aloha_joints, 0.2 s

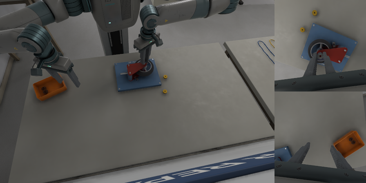R joints 92 69 -73 126 102 -105 -86, 451 -372 930, 1 0 -100, -59 -81 -1, 80. L joints 105 23 -93 125 103 -84 120, 433 36 896, 0 0 -100, 31 -95 0, 22. Torso joints 562. Base. Camera 896 -216 1508, -42 20 -88, 38 92 2
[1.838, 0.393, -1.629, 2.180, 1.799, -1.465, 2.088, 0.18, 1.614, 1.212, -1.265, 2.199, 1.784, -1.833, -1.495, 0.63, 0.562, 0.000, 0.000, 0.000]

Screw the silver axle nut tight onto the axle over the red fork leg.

[1.828, 0.392, -1.637, 2.184, 1.784, -1.460, 2.093, 0.00, 1.614, 1.212, -1.266, 2.199, 1.784, -1.833, -1.495, 0.63, 0.562, 0.000, 0.000, 0.000]
